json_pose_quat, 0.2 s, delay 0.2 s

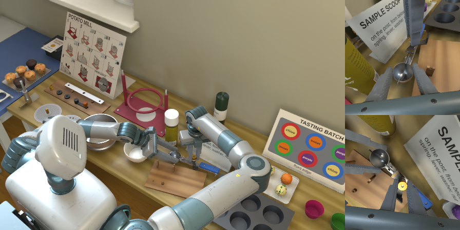R 620 -66 73, 0 0 -100, 76 -66 0, 22. L 599 23 42, 49 -59 -64, -77 -64 0, 52. Base. Camera -191 -546 1317, 56 41 -72, 60 -80 1
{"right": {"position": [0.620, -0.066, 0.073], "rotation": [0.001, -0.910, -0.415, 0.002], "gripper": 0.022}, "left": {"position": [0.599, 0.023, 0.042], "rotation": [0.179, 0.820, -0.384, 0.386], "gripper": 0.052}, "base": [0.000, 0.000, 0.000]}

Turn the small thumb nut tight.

{"right": {"rotation": [0.001, -0.974, -0.224, 0.002], "gripper": 0.014}, "left": {"rotation": [0.178, 0.821, -0.383, 0.386], "gripper": 0.046}}
